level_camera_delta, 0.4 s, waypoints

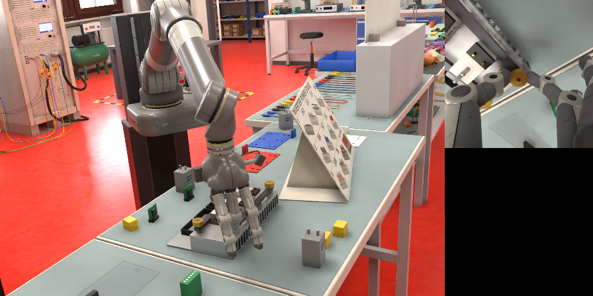R -32 526 962, 0 100 0, 35 0 -94, 20, tips 0 -23 176, 30 97 175, 0 20 178, -30 99 175. Base. Camera 606, -3 34 94, 100 8 0

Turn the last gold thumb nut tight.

R500500500500488500506t500497500i500503499m500503500r500502499 B500500500
